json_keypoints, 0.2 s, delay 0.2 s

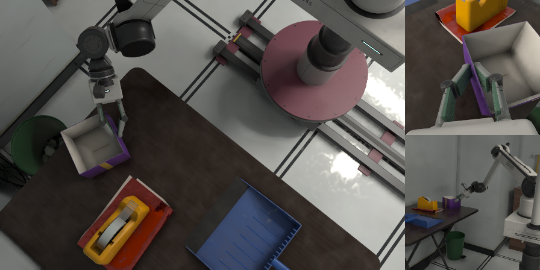R 788 -294 844, 54 62 -57, 81 -57 15, 3. Camera 805 35 1877, -16 -14 -98, -64 77 -1
{"arm": {"points": [723.2, -368.4, 912.4, 779.2, -287.8, 842.4, 797.8, -300.9, 845.9]}}

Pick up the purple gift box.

{"arm": {"points": [723.4, -368.5, 945.6, 780.6, -288.8, 875.8, 796.8, -300.3, 878.8]}}
